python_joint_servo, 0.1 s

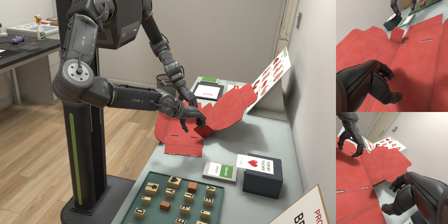R joints 21 61 -57 112 49 -19 3, 441 -165 899, 20 23 -95, 67 68 30, 39, tips 13 13 105, 18 65 105, 4 65 105, -11 66 102, -23 68 92. L joints 12 39 -61 118 2 -61 48, 364 80 835, 0 0 -100, -92 40 0, 40, tips 12 -13 104, 17 -65 105, 4 -65 105, -11 -66 102, -24 -68 92. Torso joints 834. Base. Camera 590 -1135 1430, -22 87 -44, 96 27 5
right.servo_j([0.367, 1.058, -0.999, 1.947, 0.853, -0.323, 0.056])
right.gripper.move(0.039)
right.move_thumb(0.013, 0.013, 0.105)
right.move_index(0.018, 0.065, 0.105)
right.move_middle(0.004, 0.065, 0.105)
right.move_ring(-0.011, 0.066, 0.102)
right.move_little(-0.023, 0.068, 0.092)
left.servo_j([0.213, 0.682, -1.068, 2.051, 0.042, -1.060, 0.833])
left.gripper.move(0.040)
left.move_thumb(0.012, -0.013, 0.104)
left.move_index(0.017, -0.065, 0.105)
left.move_middle(0.004, -0.065, 0.105)
left.move_ring(-0.011, -0.066, 0.102)
left.move_little(-0.024, -0.068, 0.092)
torso.move(0.834)
base.move(0.000, 0.000, 0.000)

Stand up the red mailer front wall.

right.servo_j([0.402, 0.955, -0.938, 1.929, 0.739, -0.642, 0.195])
right.move_middle(0.004, 0.065, 0.104)
right.move_ring(-0.010, 0.066, 0.102)
left.servo_j([0.189, 0.759, -1.048, 2.084, 0.049, -1.030, 0.866])
